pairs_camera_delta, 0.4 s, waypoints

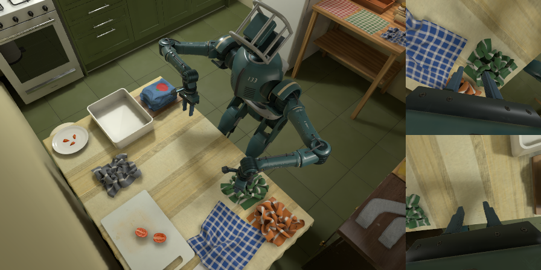R -79 -126 1566, -10 75 66, -63 -56 54, 44. L 163 232 1363, -9 52 85, 39 -76 51, 44. Base. Camera 2180, 1 -58 -82

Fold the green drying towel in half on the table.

R: position x=+67 y=+140 z=-45 rotation rx=-4.8 ry=-19.0 rz=-18.0 | L: position x=+24 y=+28 z=+8 rotation rx=+0.1 ry=+10.5 rz=+12.1 | base forward=+0 left=+0 turn_left=+0.0
